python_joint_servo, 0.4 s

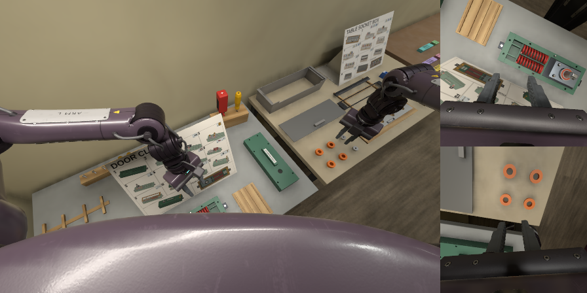R joints 91 63 -115 70 -67 8 -36, 496 -491 179, 0 0 -100, -71 -71 -1, 26. L joints 79 46 -103 122 -64 -1 34, 298 80 191, -22 -27 -94, -77 63 0, 46. Torso joints 926. Base. Head 0 60. Camera 123 -2 770, 50 0 -87, 0 -100 0
right.servo_j([1.585, 1.099, -2.002, 1.222, -1.168, 0.148, -0.634])
right.gripper.move(0.026)
left.servo_j([1.382, 0.799, -1.805, 2.135, -1.114, -0.018, 0.590])
left.gripper.move(0.046)
torso.move(0.926)
base.move(0.000, 0.000, 0.000)
head.move(0.000, 1.049)

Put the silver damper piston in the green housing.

left.servo_j([1.461, 0.905, -1.653, 2.038, -1.146, 0.224, 0.700])
head.move(0.000, 1.047)
